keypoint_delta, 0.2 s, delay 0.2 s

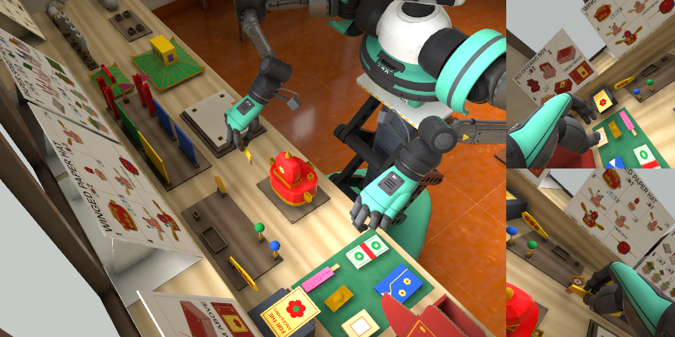R -75 894 784, -8 100 -2, -81 -8 -57, 0, tips 15 40 124, 23 55 125, 6 54 126, -10 42 56, -22 42 51. L 193 792 482, -4 100 -4, 81 6 58, 21, tips 15 -29 124, 24 -65 125, 6 -65 125, -10 -40 66, -21 -39 60. Base. Camera 1057, -4 79 62, 100 5 0

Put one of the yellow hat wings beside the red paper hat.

R558519535501499503501499503t501517494i499492497m499491495r500500500l501499501 L500500500504501502496500497t500500500i500500500m500500500r500500500l500500500 B500500500
